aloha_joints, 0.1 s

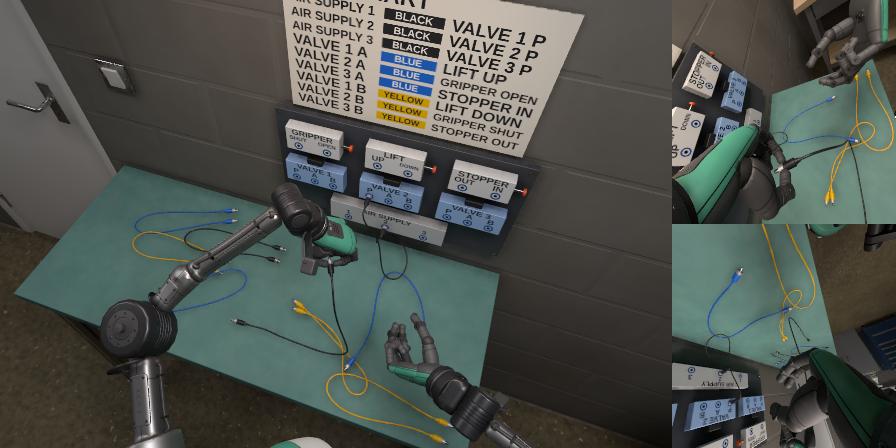R joints 140 63 -114 134 81 -29 -105, 507 -44 256, 89 46 1, -27 52 -81, 29, tips 15 25 125, 24 69 126, 6 69 125, -10 41 66, -21 39 59. L joints 123 38 -83 79 105 -87 -16, 571 138 281, -3 23 -97, -51 83 21, 2, tips 17 -34 107, 18 -57 107, 7 -45 63, -10 -43 56, -22 -41 51. Torso joints 180. Base. Camera 102 -47 1104, 56 20 -80, 33 -94 -1
[2.144, 0.663, -1.450, 1.373, 1.830, -1.518, -0.281, 0.02, 0.017, -0.034, 0.107, 0.018, -0.057, 0.107, 0.007, -0.045, 0.063, -0.010, -0.043, 0.056, -0.022, -0.041, 0.051, 2.441, 1.097, -1.989, 2.333, 1.412, -0.504, -1.838, 0.30, 0.015, 0.025, 0.125, 0.024, 0.069, 0.126, 0.006, 0.069, 0.125, -0.010, 0.041, 0.066, -0.021, 0.039, 0.059, 0.180, 0.000, 0.000, 0.000]

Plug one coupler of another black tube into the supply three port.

[2.067, 0.567, -1.467, 1.230, 1.889, -1.548, -0.293, 0.00, 0.018, -0.038, 0.105, 0.019, -0.053, 0.105, 0.007, -0.045, 0.063, -0.010, -0.042, 0.057, -0.021, -0.041, 0.052, 2.372, 0.887, -1.924, 2.280, 1.171, -0.519, -1.519, 0.30, 0.015, 0.025, 0.125, 0.024, 0.069, 0.126, 0.006, 0.069, 0.125, -0.010, 0.041, 0.066, -0.021, 0.040, 0.058, 0.181, 0.000, 0.000, 0.000]
